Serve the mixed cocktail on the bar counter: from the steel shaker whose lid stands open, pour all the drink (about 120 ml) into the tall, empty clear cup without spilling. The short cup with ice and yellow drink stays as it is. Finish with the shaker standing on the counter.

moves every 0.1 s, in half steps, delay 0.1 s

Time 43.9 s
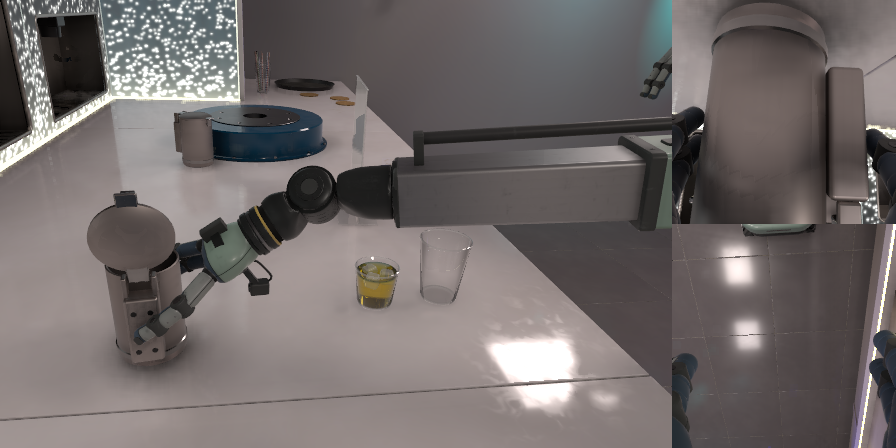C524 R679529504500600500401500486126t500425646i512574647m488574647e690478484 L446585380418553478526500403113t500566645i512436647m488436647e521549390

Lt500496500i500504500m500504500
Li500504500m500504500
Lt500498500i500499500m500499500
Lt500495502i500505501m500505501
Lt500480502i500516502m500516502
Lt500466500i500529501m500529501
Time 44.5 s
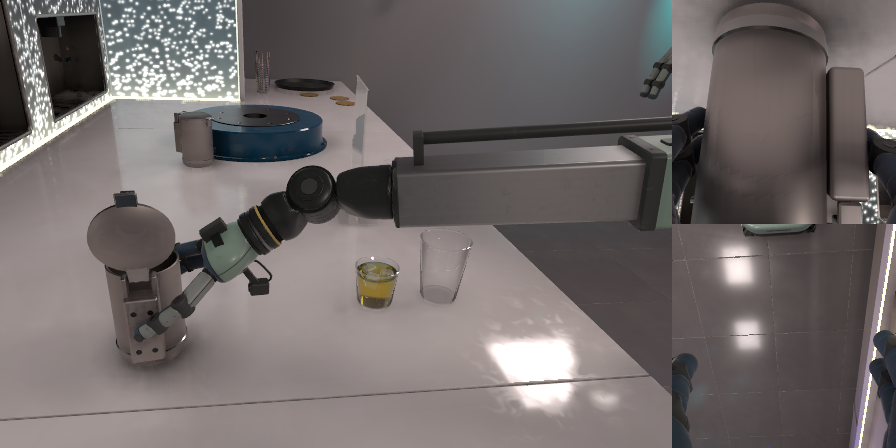C524 R679529504500600500401500486126t500425646i512574647m488574647e690478484 L446585380418553478526500403107t500562646i512438647m488438647e521549390

Lt500463499i500531501m500531501
L503490500t500462498i500532500m500532500
L504480502
L508464503
L511446503i500532500
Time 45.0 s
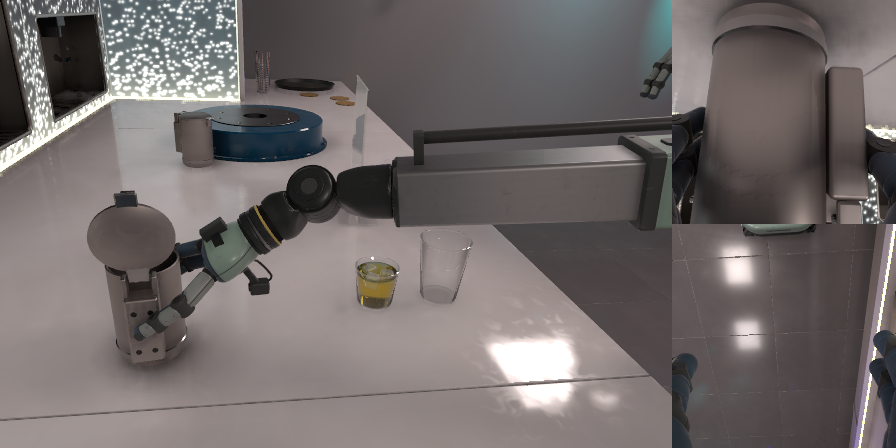C524 R679529504500600500401500486126t500425646i512574647m488574647e690478484 L446584380418553478526500403102t500559646i512440647m488440647e521547390

L513444505
L514452503
L508468503
hold
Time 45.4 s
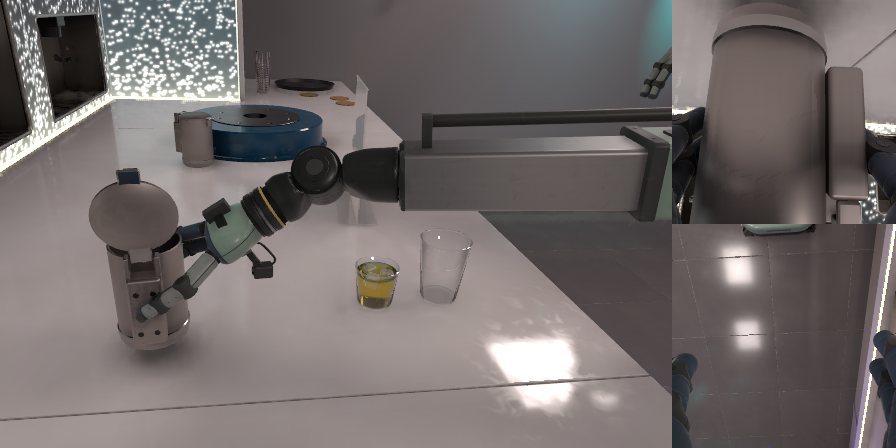C524 R679529504500600500401500486126t500425646i512574647m488574647e690478484 L448578381418553478526500403102t500559646i512440647m488440647e523542390

hold
hold
hold
hold
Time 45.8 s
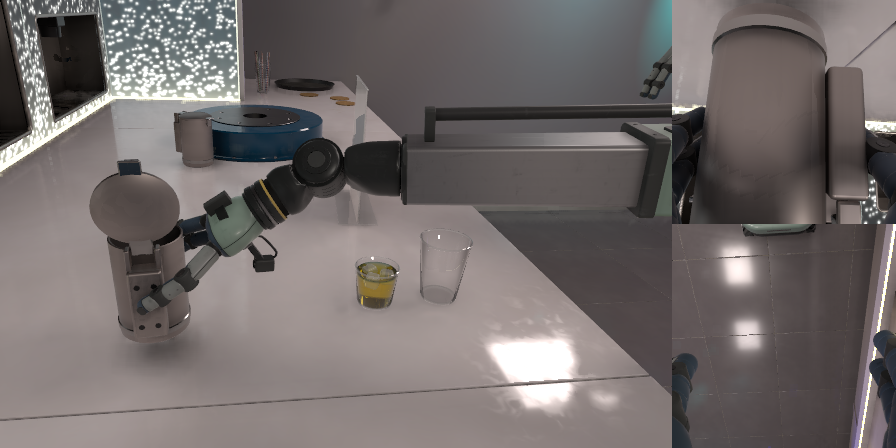C524 R679529504500600500401500486126t500425646i512574647m488574647e690478484 L448576381418553478526500403102t500559646i512440647m488440647e523541391

hold
L504492499
hold
hold
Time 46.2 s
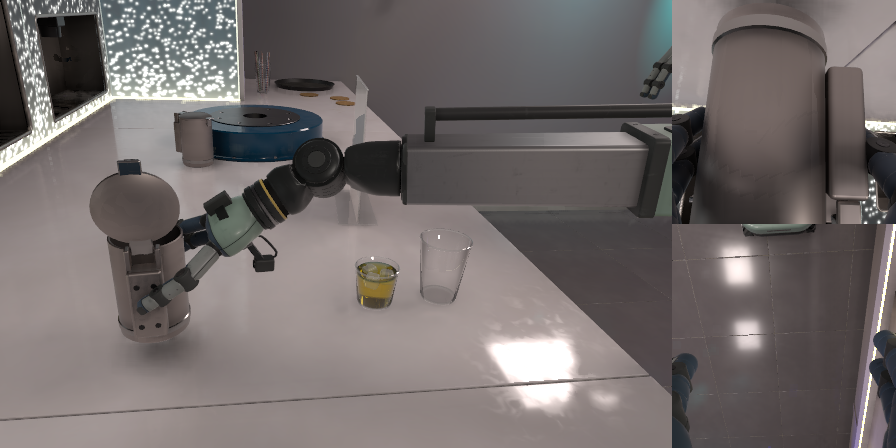C524 R679529504500600500401500486126t500425646i512574647m488574647e690478484 L448576381418553478526500403102t500559646i512440647m488440647e523541390

hold
hold
L504486507500498500500
L507476513501496499500
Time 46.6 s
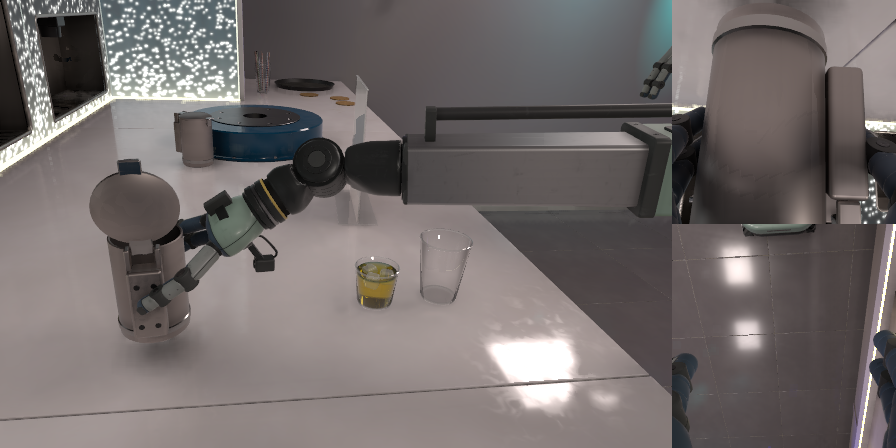C524 R679529504500600500401500486126t500425646i512574647m488574647e690478484 L448576381418553478526500403102t500559646i512440647m488440647e523541390

L510458526503492497500
L514440539506488495500
L525422559507482493500
L538412576510478490500
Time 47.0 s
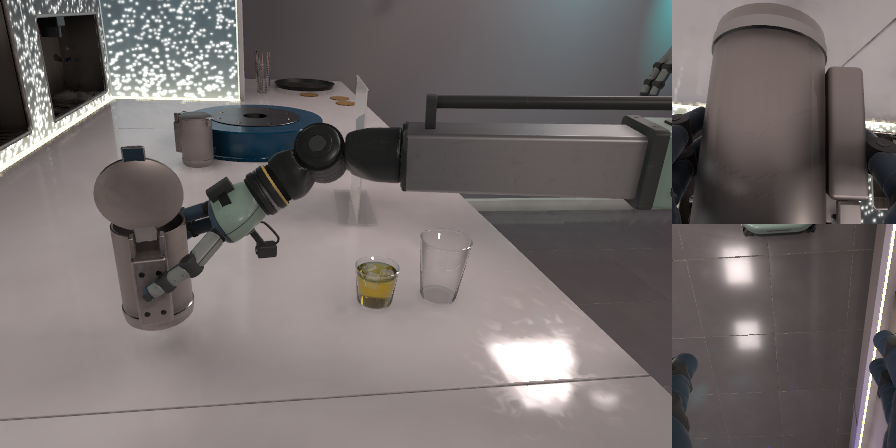C524 R679529504500600500401500486126t500425646i512574647m488574647e690478484 L449570385420555476530502405102t500559646i512440647m488440647e523534396

L556410590512474489500
L570418596510474488500
L584430599510472488500
L593444599512472486500
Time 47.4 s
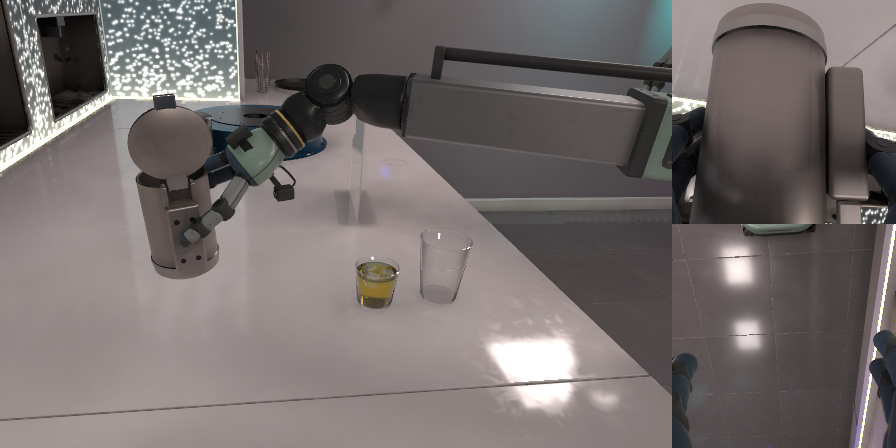C524 R679529504500600500401500486126t500425646i512574647m488574647e690478484 L457558398428562469543505410102t500559646i512440647m488440647e527520412

L603458598513472488500
L609468596513472488500
L614480593513472488500
L617488590512472486500
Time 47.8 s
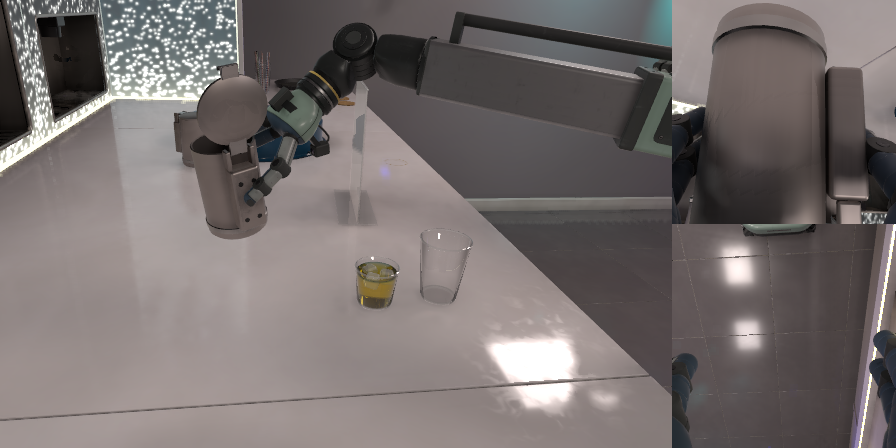C524 R679529504500600500401500486126t500425646i512574647m488574647e690478484 L471553411436568464555508417102t500559646i512440647m488440647e533514424

L620498585512472486500
L622506580512472486500
L625510578512470486500
L625514575512470486500
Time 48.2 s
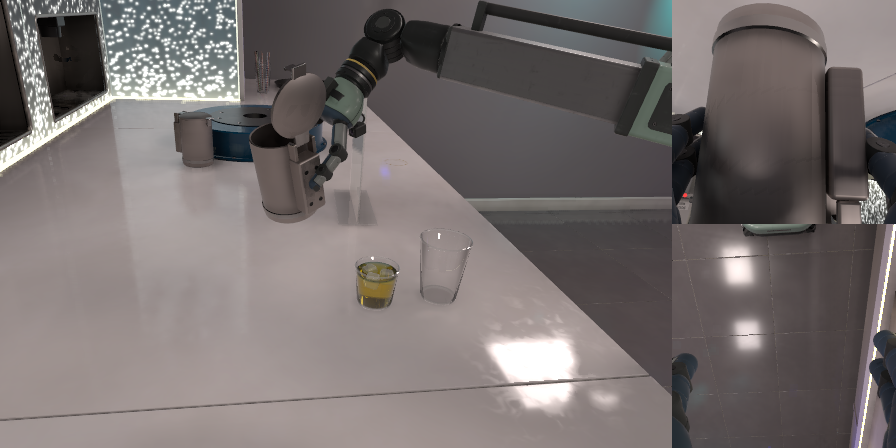C524 R679529504500600500401500486126t500425646i512574647m488574647e690478484 L489553425446574460567509426102t500559646i512440647m488440647e544510437

L625520572512470486500
L626524568512472486500
L627528565512472486500
L628530561512472486500
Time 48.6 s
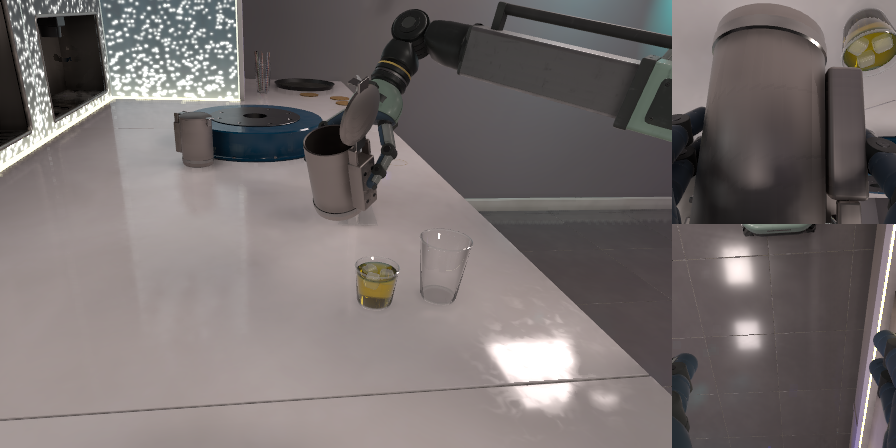C524 R679529504500600500401500486126t500425646i512574647m488574647e690478484 L509556436458581458578508439102t500559646i512440647m488440647e554510447

L630534560513472488500
L630536557513472488500
L630540554512472486500
L627540551513472485500
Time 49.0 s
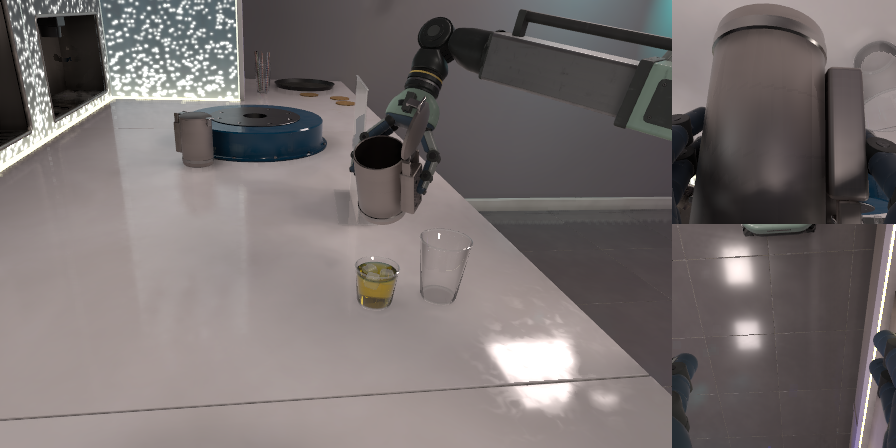C524 R679529504500600500401500486126t500425646i512574647m488574647e690478484 L531563447471586458588507453102t500559646i512440647m488440647e569514456

L622540545512472486500
L613538539512474486500
L598534532509478489500
L581528525507482490500
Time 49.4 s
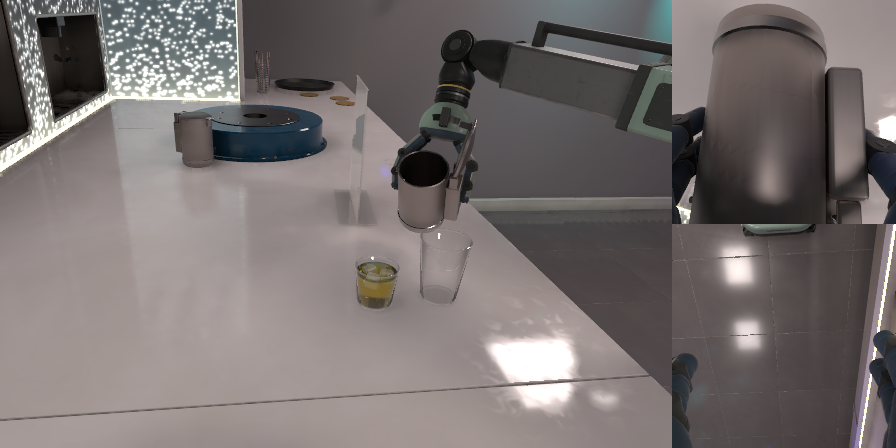C524 R679529504500600500401500486126t500425646i512574647m488574647e690478484 L550570454483591461594503467102t500559646i512440647m488440647e578518460

L560520518507486493500
L541510511
L525502507
hold
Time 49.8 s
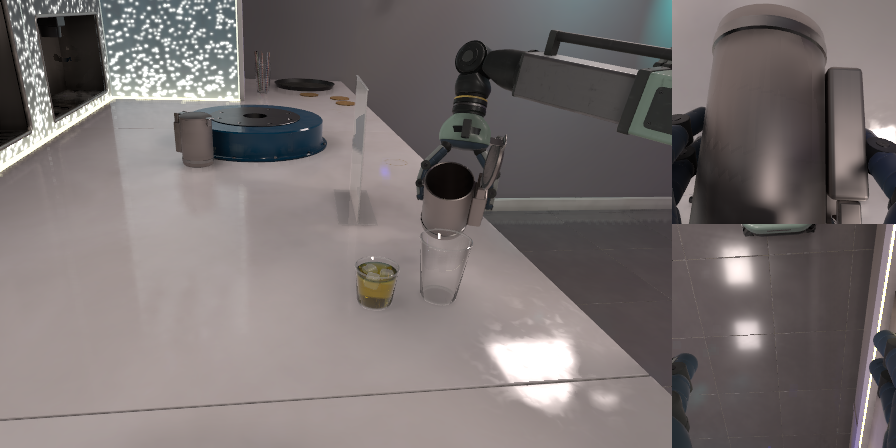C524 R679529504500600500401500486126t500425646i512574647m488574647e690478484 L559574457489592463597501474102t500559646i512440647m488440647e582519461

hold
L503494500500500497500
hold
hold
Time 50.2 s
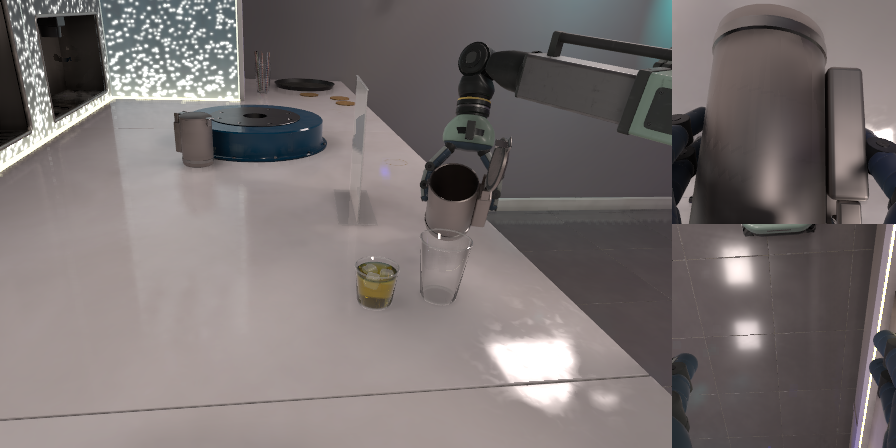C524 R679529504500600500401500486126t500425646i512574647m488574647e690478484 L560574457490592463597501474102t500559646i512440647m488440647e583520461

L499492490504500499500
L496488479511500498500
L491480459523500495500
L488472443534500493500
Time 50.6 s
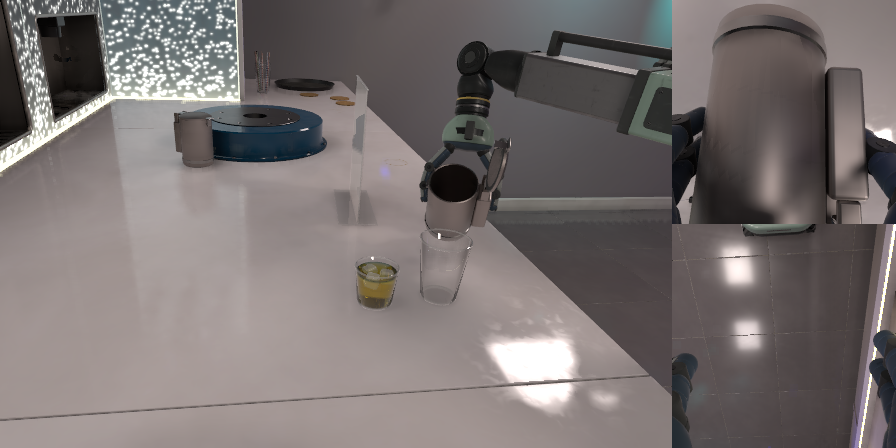C524 R679529504500600500401500486126t500425646i512574647m488574647e690478484 L560574456491593465597500474102t500559646i512440647m488440647e582519459

L485466434541498489500
L485464434549498487500
L488462440550500486500
L489464447550500486500
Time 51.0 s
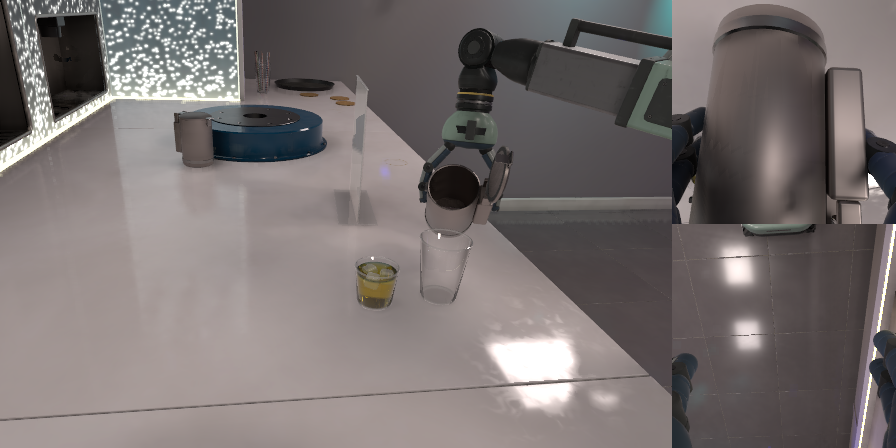C524 R679529504500600500401500486126t500425646i512574647m488574647e690478484 L558571448496599484597500475102t500559646i512440647m488440647e579514441

L491468459549500487500
L494472467547500489500
L495478477540500490500
L498480483534500493500
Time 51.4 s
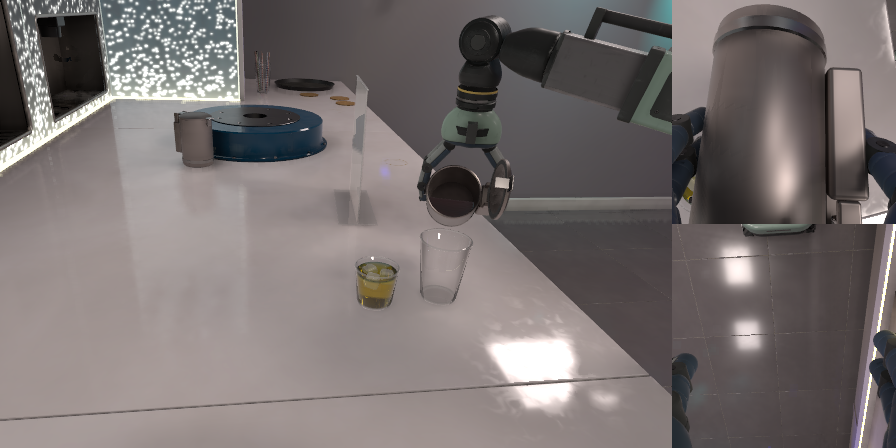C524 R679529504500600500401500486126t500425646i512574647m488574647e690478484 L556567441503599511597500475102t500559646i512440647m488440647e575510421

L498484489527500494500
L500486492523500495500
L500488492520500495500
L502488493520500495500
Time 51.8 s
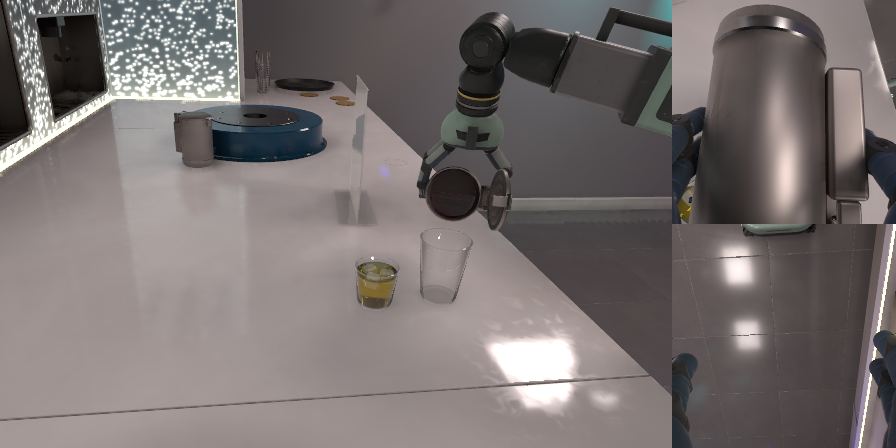C524 R679529504500600500401500486126t500425646i512574647m488574647e690478484 L555565439507596528597500475102t500559646i512440647m488440647e574511412

L500488492519500494500
L500488492519500494500
L499490490517500495500
L500490492517500495500
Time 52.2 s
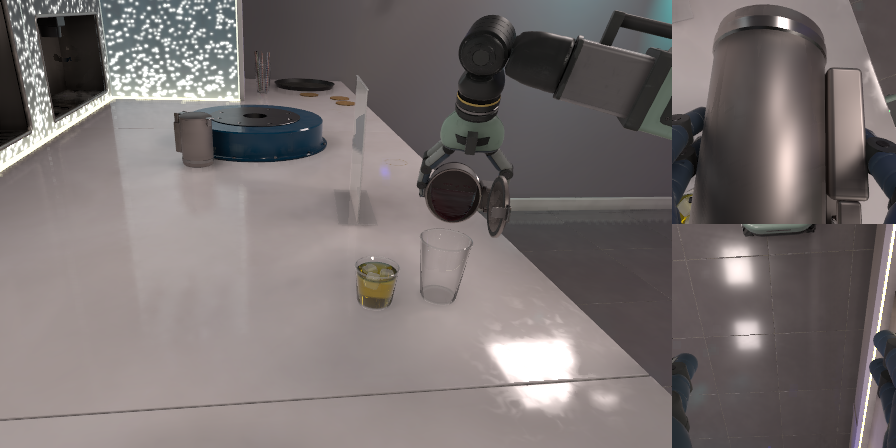C524 R679529504500600500401500486126t500425646i512574647m488574647e690478484 L555564438510592538597500475102t500559646i512440647m488440647e572512406

L500490492519498496500
L500490492519500496500
L499490490519500496500t500464498i500533500m500533500
L499490490517500495500
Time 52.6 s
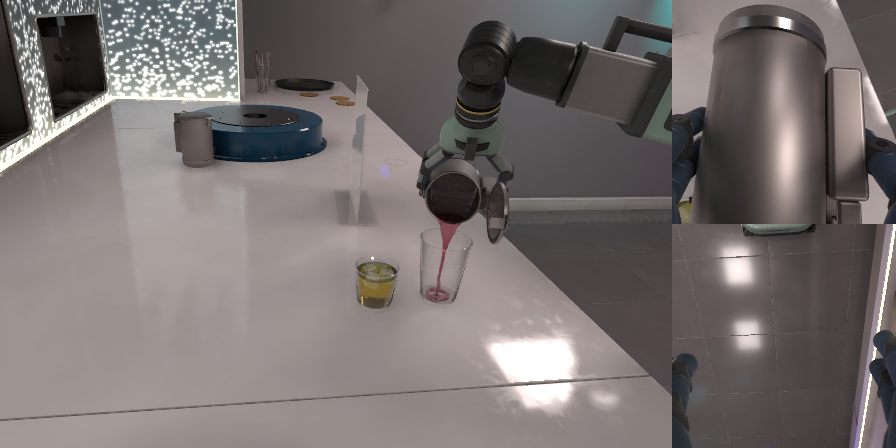C524 R679529504500600500401500486126t500425646i512574647m488574647e690478484 L555563437512587547597500475102t500559646i512440647m488440647e571514400

L499490490519500494500
L499490490519500494500
L500490489520500495500
L499488487521500494500
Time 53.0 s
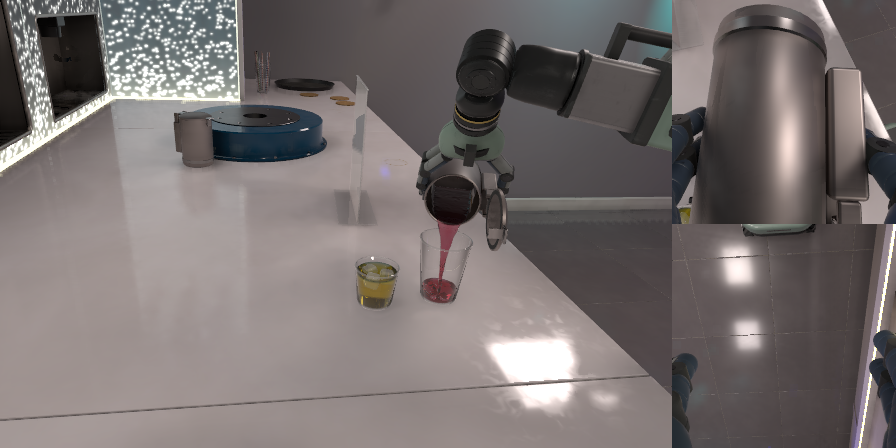C524 R679529504500600500401500486126t500425646i512574647m488574647e690478484 L555562436515582555597500475102t500559646i512440647m488440647e570515396

L499488487524500494500
L498486486529500492500
L498486483531500493500
L498486480533500491500
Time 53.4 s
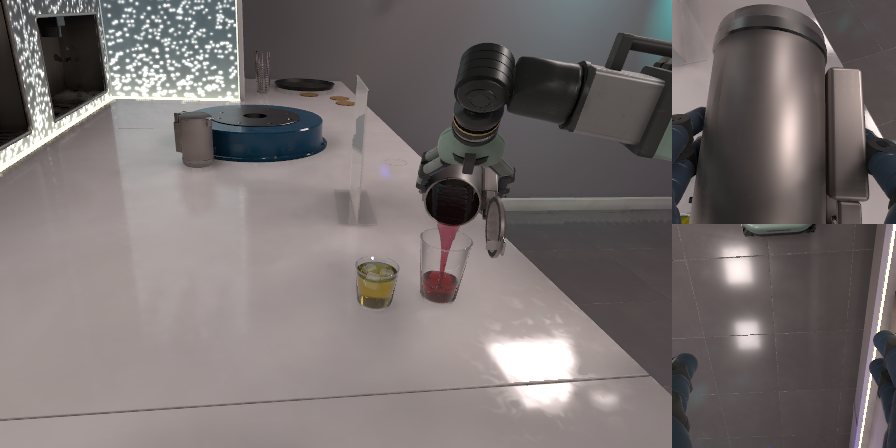C524 R679529504500600500401500486126t500425646i512574647m488574647e690478484 L554561434518573566597500475102t500559646i512440647m488440647e568519388

L496488479534500490500
L496490479534500490500
L496490481529500492500
L498492486521500494500
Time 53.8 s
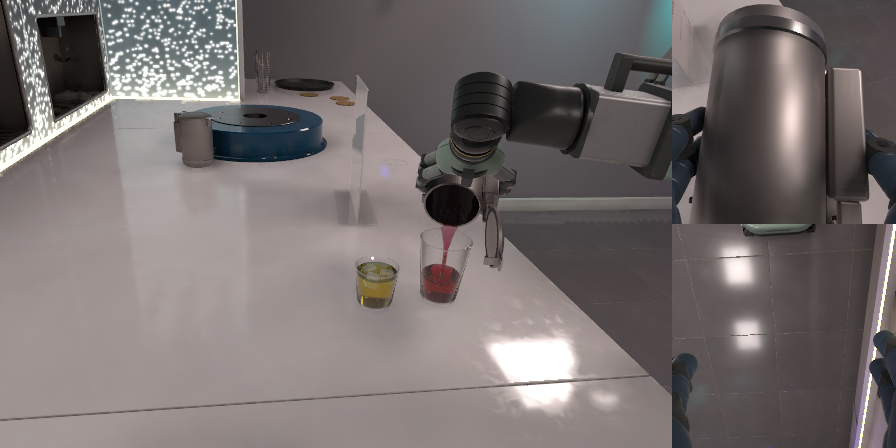C524 R679529504500600500401500486126t500425646i512574647m488574647e690478484 L554559431521558579597499475102t500559646i512440647m488440647e566525380

hold
hold
hold
hold
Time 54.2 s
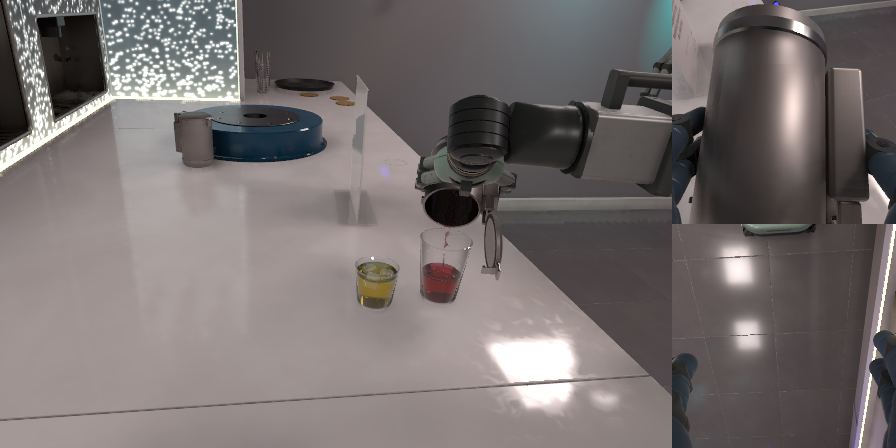C524 R679529504500600500401500486126t500425646i512574647m488574647e690478484 L553559430522552582597499475102t500559646i512440647m488440647e565527378

hold
hold
L503496500
hold
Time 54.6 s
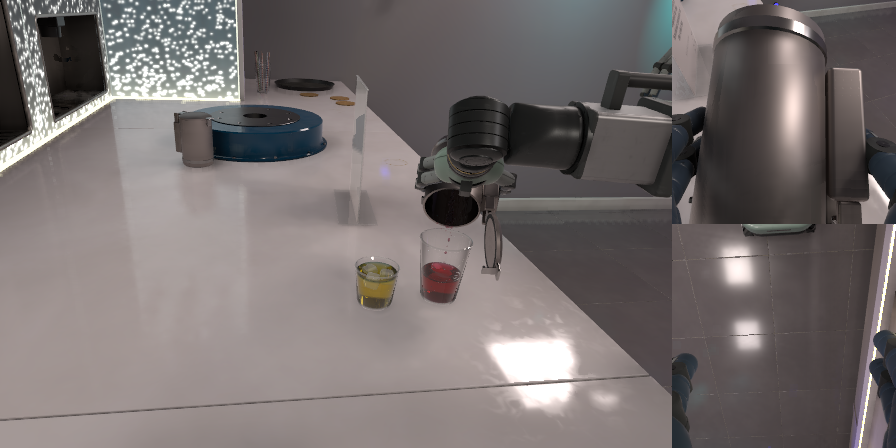C524 R679529504500600500401500486126t500425646i512574647m488574647e690478484 L553559430522552582597499475102t500559646i512440647m488440647e565527378

L503498500
hold
hold
hold
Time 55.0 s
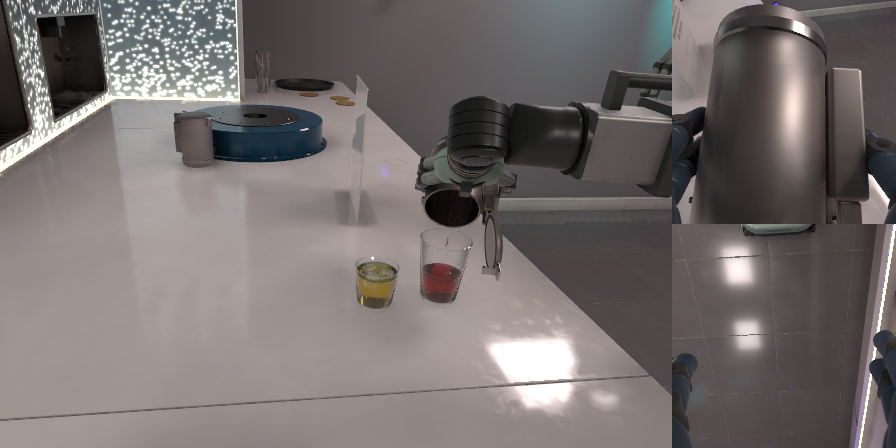C524 R679529504500600500401500486126t500425646i512574647m488574647e690478484 L553559430522552582597499475102t500559646i512440647m488440647e565527378

hold
hold
hold
hold
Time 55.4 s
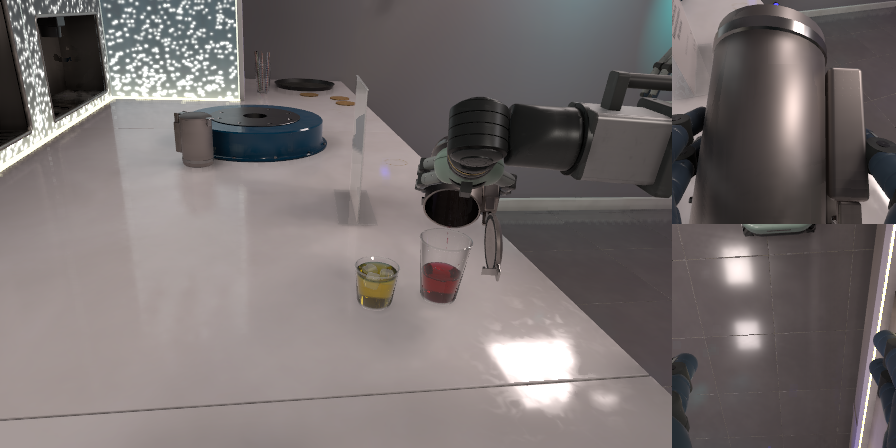C524 R679529504500600500401500486126t500425646i512574647m488574647e690478484 L553559430522552582597499475102t500559646i512440647m488440647e565527378

hold
hold
hold
hold
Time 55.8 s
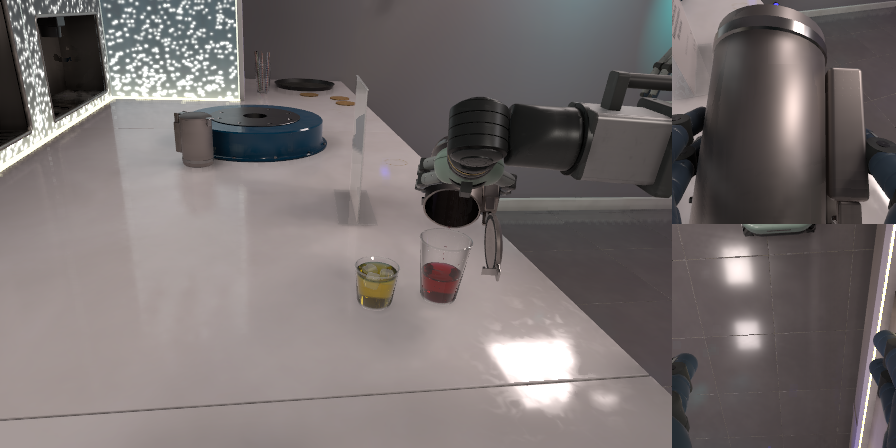C524 R679529504500600500401500486126t500425646i512574647m488574647e690478484 L553559430522552582597499475102t500559646i512440647m488440647e565527378

hold
hold
hold
hold
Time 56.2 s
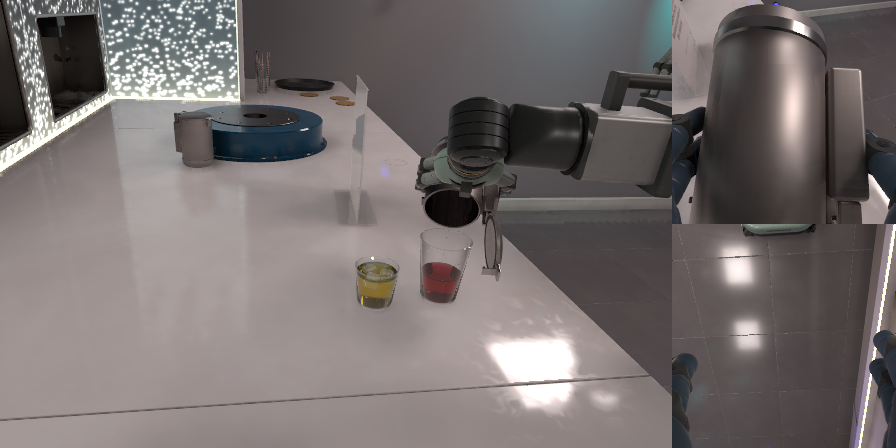C524 R679529504500600500401500486126t500425646i512574647m488574647e690478484 L553559430522552582597499475102t500559646i512440647m488440647e565527378

hold
hold
hold
hold
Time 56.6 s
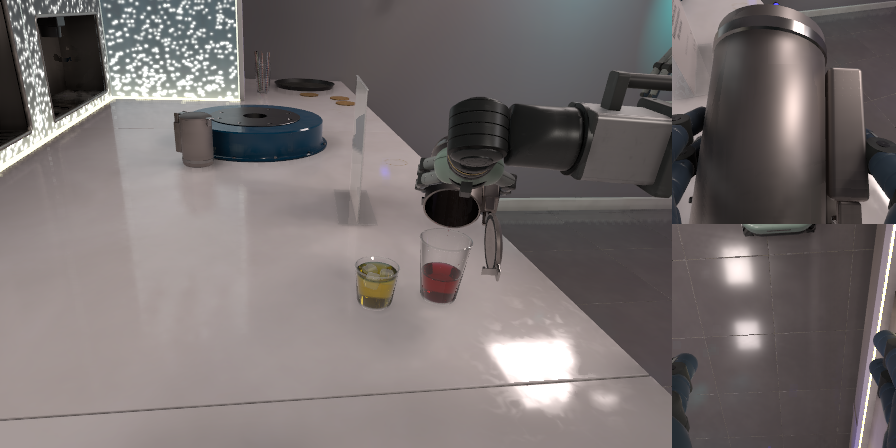C524 R679529504500600500401500486126t500425646i512574647m488574647e690478484 L553559430522552582597499475102t500559646i512440647m488440647e565527378

hold
hold
hold
hold
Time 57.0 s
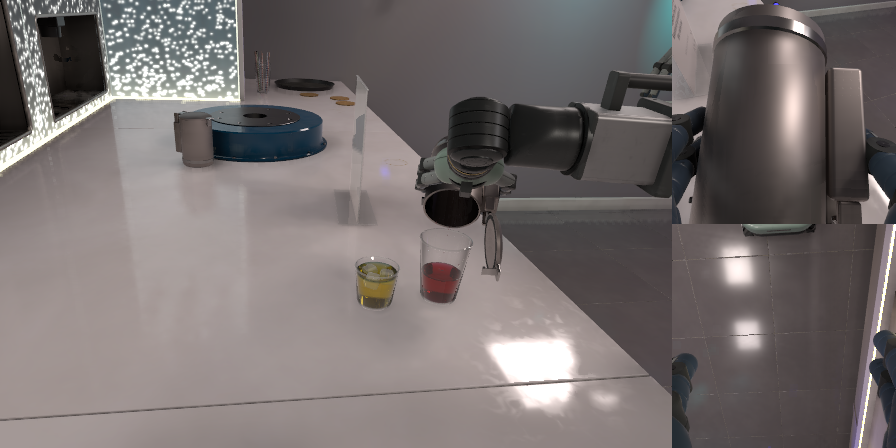C524 R679529504500600500401500486126t500425646i512574647m488574647e690478484 L553559430522552582597499475102t500559646i512440647m488440647e565527378

hold
hold
hold
hold
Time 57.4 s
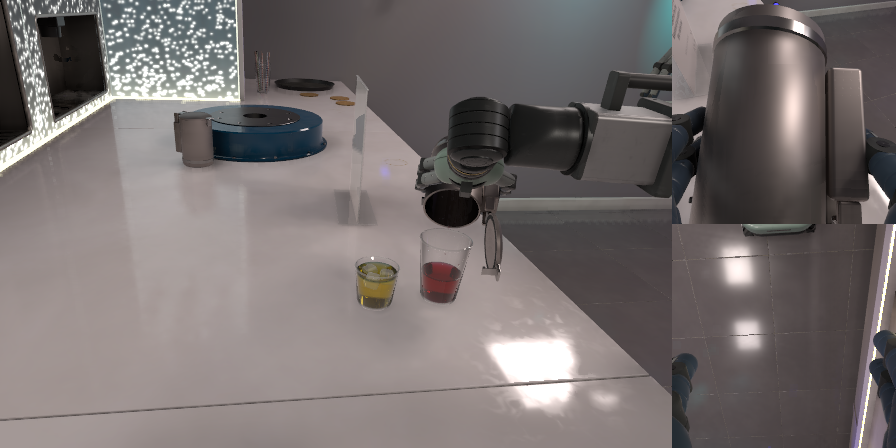C524 R679529504500600500401500486126t500425646i512574647m488574647e690478484 L553559430522552582597499475102t500559646i512440647m488440647e565527378

hold
hold
hold
hold
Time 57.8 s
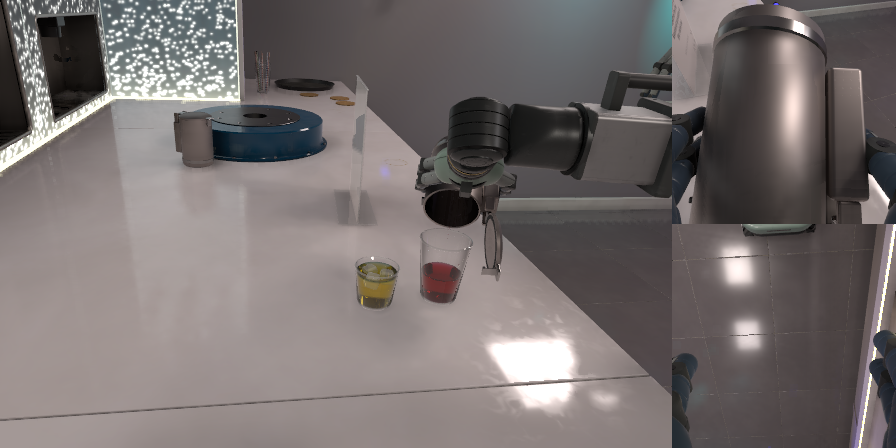C524 R679529504500600500401500486126t500425646i512574647m488574647e690478484 L553559430522552582597499475102t500559646i512440647m488440647e565527378

hold
hold
hold
hold
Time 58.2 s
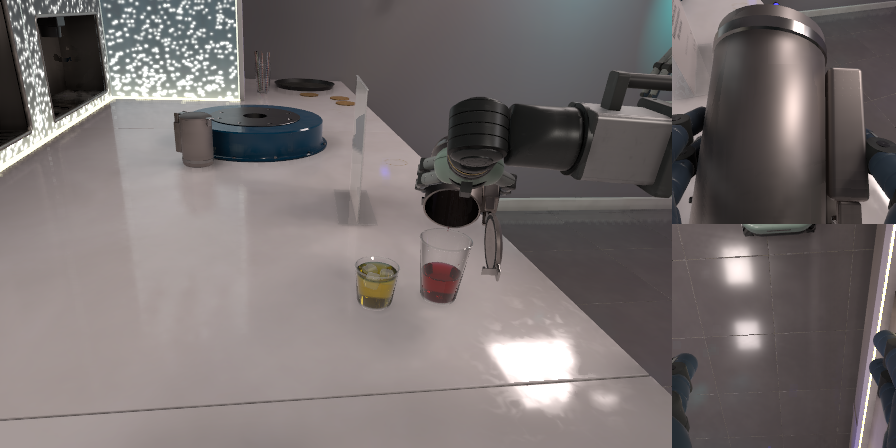C524 R679529504500600500401500486126t500425646i512574647m488574647e690478484 L553559430522552582597499475102t500559646i512440647m488440647e565527378

hold
hold
hold
hold
